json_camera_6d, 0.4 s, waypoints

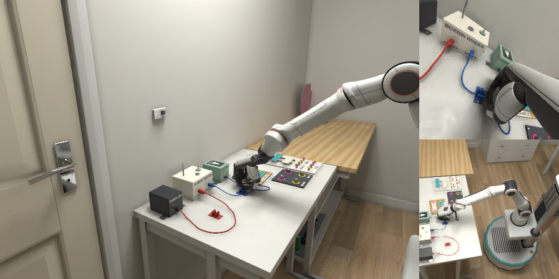R 152 217 1126, 1 96 29, -64 -21 74, 0, tips 25 56 154, 27 75 156, 9 62 93, -14 59 82, -31 58 75. Base. Camera 528, -2 -96 -28
{"arm": {"position": [0.152, 0.217, 1.126], "rotation": [-0.766, 0.193, -0.613, -0.642, -0.211, 0.737], "gripper": 0.000, "thumb": [0.025, 0.056, 0.154], "index": [0.027, 0.075, 0.156], "middle": [0.009, 0.062, 0.093], "ring": [-0.014, 0.059, 0.082], "little": [-0.031, 0.058, 0.075]}, "base": [0.000, 0.000, 0.000]}

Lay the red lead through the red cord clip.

{"arm": {"position": [0.152, 0.217, 1.126], "rotation": [-0.766, 0.193, -0.613, -0.642, -0.210, 0.737], "gripper": 0.012, "thumb": [0.025, 0.043, 0.155], "index": [0.025, 0.091, 0.156], "middle": [0.008, 0.062, 0.104], "ring": [-0.014, 0.057, 0.093], "little": [-0.031, 0.056, 0.083]}, "base": [0.000, 0.000, 0.000]}
